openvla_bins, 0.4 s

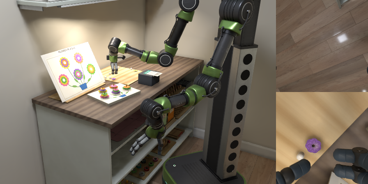R -173 -133 2063, -1 91 41, 25 40 -88, 28, tips 0 -23 130, 12 22 131, -12 22 131. L 40 275 1347, -35 87 35, 86 14 50, 126, tips 0 75 145, 12 -74 147, -12 -74 147. Base. Camera 1538, 1 -92 -39

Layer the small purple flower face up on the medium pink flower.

127 140 138 127 133 129 58 128 128 128 128 128 128 128 128 128 128 128 128 128 128 128 255 128 128 128 128 128 128 128 128 128 128 128 128
